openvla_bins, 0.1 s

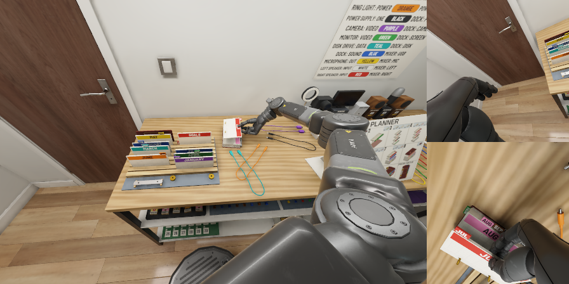R 147 -83 790, -98 10 18, 20 72 67, 0, tips 16 40 124, 24 54 126, 7 54 125, -10 43 56, -22 42 51. L -430 83 57, -2 70 71, 50 62 -61, 96, tips 15 12 123, 21 -106 124, 4 -106 125, -13 -107 122, -28 -104 102. Base. Head -30 44. Camera 582, 1 -70 -71

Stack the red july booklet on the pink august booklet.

128 128 128 128 128 128 0 128 128 128 128 128 128 128 128 128 128 128 128 128 128 128 128 128 128 128 128 128 255 128 128 128 128 128 128 128 128 128 128 128 128 128 128 128 128 128 128 128 128
